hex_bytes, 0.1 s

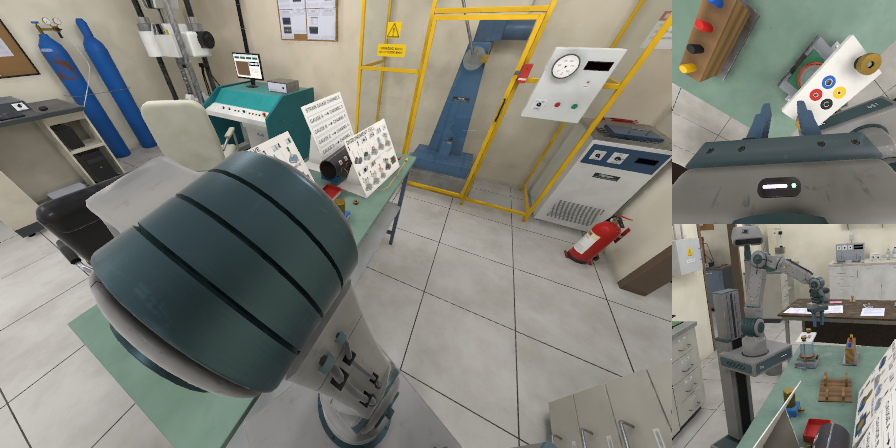R -300 452 288, 0 100 1, 96 -1 26, 37. Base. Camera 1528, 0 66 75, 100 0 0

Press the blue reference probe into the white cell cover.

8DC76881F8017FD824B0D800800800
